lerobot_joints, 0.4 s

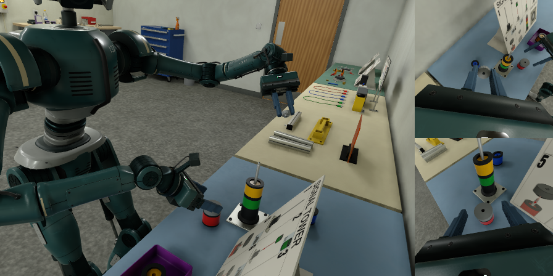R joints 48 37 -65 104 -126 39 5, 520 -17 94, 48 67 -56, 82 -58 0, 77. L joints 71 46 -45 79 -90 73 136, 623 239 297, 48 -57 -67, -86 -45 -24, 27. Torso joints 413. Base. Camera 753 -576 549, -38 83 -42, 89 46 10
{"right_j1.pos": 47.6, "right_j2.pos": 37.2, "right_j3.pos": -64.9, "right_j4.pos": 103.6, "right_j5.pos": -126.4, "right_j6.pos": 38.6, "right_j7.pos": 5.0, "right_grip.pos": 70, "left_j1.pos": 70.9, "left_j2.pos": 46.3, "left_j3.pos": -45.0, "left_j4.pos": 79.1, "left_j5.pos": -90.0, "left_j6.pos": 73.4, "left_j7.pos": 136.0, "left_grip.pos": 24, "t1.pos": 412.9, "forward.pos": 0.0, "left.pos": 0.0, "turn_left.pos": 0.0}

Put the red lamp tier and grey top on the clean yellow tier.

{"right_j1.pos": 46.4, "right_j2.pos": 40.8, "right_j3.pos": -66.3, "right_j4.pos": 105.1, "right_j5.pos": -122.0, "right_j6.pos": 35.9, "right_j7.pos": -0.2, "right_grip.pos": 73, "left_j1.pos": 70.9, "left_j2.pos": 46.3, "left_j3.pos": -45.0, "left_j4.pos": 79.1, "left_j5.pos": -90.0, "left_j6.pos": 73.5, "left_j7.pos": 136.1, "left_grip.pos": 15, "t1.pos": 412.9, "forward.pos": -0.2, "left.pos": -0.1, "turn_left.pos": 0.0}
